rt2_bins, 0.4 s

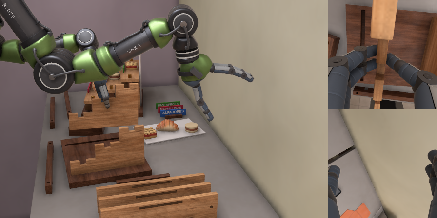R 692 -344 372, 74 -15 -65, 64 -13 76, 126, tips 0 -75 146, 12 74 147, -12 74 147. L 403 124 202, 21 3 -98, 9 -100 -1, 6, tips 0 11 144, 12 -12 146, -12 -12 146. Base. Camera 308 -1334 753, 19 91 -37, 98 -21 0

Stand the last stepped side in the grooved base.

0 128 128 128 128 128 128 0 128 128 128 128 128 128 128 128 128 113 165 88 133 128 130 255 128 128 128 128 128 128 128 128 128 128 128 128
